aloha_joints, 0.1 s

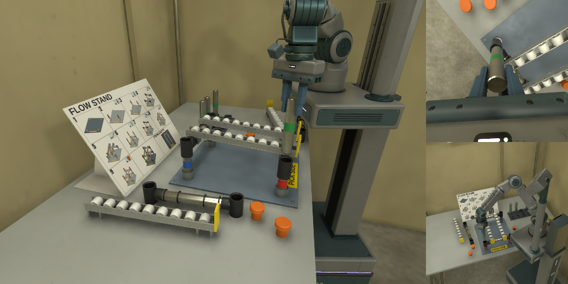R joints -22 34 49 109 -33 51 44, 300 409 1026, 1 1 -100, 69 -73 0, 27. Torso joints 590. Base. Camera 487 1030 1227, 2 -90 -43, -100 -2 0
[-0.391, 0.590, 0.848, 1.910, -0.569, 0.891, 0.770, 0.25, 0.590, 0.000, 0.000, 0.000]

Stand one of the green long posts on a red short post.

[-0.398, 0.597, 0.839, 1.918, -0.578, 0.876, 0.778, 0.16, 0.590, 0.000, 0.000, 0.000]
